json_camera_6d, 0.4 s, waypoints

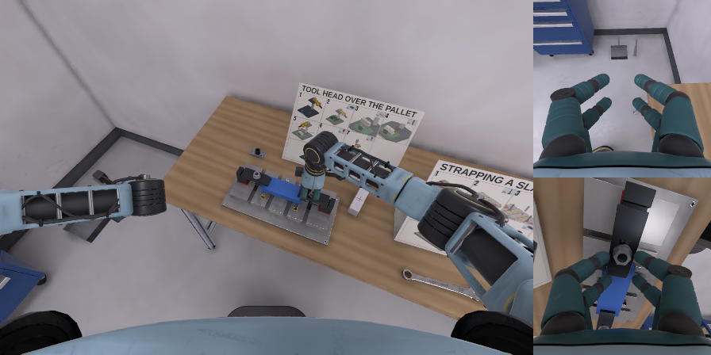R 137 46 772, 0 54 84, -14 84 -53, 30, tips 19 -23 131, 19 23 131, -19 22 131, -19 -23 131. L -390 56 627, -69 8 72, 42 -76 49, 30, tips 18 23 131, 19 -23 131, -19 -23 131, -19 23 131. Base. Head 0 57. Camera 1588, 0 -54 -84
{"right": {"position": [0.137, 0.046, 0.772], "rotation": [0.990, 0.120, -0.080, -0.144, 0.836, -0.530], "gripper": 0.030, "thumb": [0.019, -0.023, 0.131], "index": [0.019, 0.023, 0.131], "middle": [-0.019, 0.022, 0.131], "ring": [-0.019, -0.023, 0.131]}, "left": {"position": [-0.390, 0.056, 0.627], "rotation": [-0.586, -0.639, -0.497, 0.419, -0.765, 0.489], "gripper": 0.030, "thumb": [0.018, 0.023, 0.131], "index": [0.019, -0.023, 0.131], "middle": [-0.019, -0.023, 0.131], "ring": [-0.019, 0.023, 0.131]}, "base": [0.000, 0.000, 0.000], "head": [-0.001, 0.999]}

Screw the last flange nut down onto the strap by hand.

{"right": {"position": [0.136, 0.050, 0.769], "rotation": [0.993, -0.102, 0.064, 0.120, 0.838, -0.532], "gripper": 0.030, "thumb": [0.019, -0.023, 0.131], "index": [0.019, 0.023, 0.131], "middle": [-0.019, 0.022, 0.131], "ring": [-0.019, -0.023, 0.131]}, "left": {"position": [-0.389, 0.056, 0.627], "rotation": [-0.586, -0.640, -0.496, 0.419, -0.764, 0.490], "gripper": 0.030, "thumb": [0.018, 0.023, 0.131], "index": [0.019, -0.023, 0.131], "middle": [-0.019, -0.023, 0.131], "ring": [-0.019, 0.023, 0.131]}, "base": [0.000, 0.000, 0.000], "head": [-0.001, 0.999]}
